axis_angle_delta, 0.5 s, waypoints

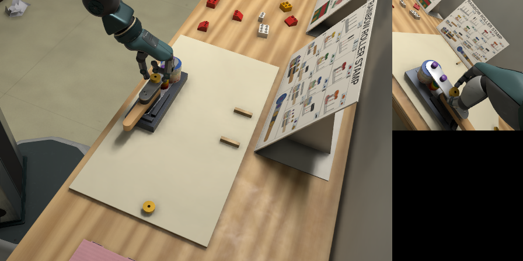R 417 -121 107, 0 0 -100, 93 -36 0, 17, tips 15 25 125, 16 68 125, 7 44 70. Base. Camera 289 -805 763, 22 59 -78, 97 -24 10

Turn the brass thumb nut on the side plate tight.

position: 0.0 0.0 0.0; rotation: 0.98 0.18 0.12 0.1; gripper: 0.0; thumb: -1.2 1.4 -0.1; index: 1.2 -1.4 -0.2; middle: 0.0 0.0 -0.1
base: 0.0 0.0 0.0
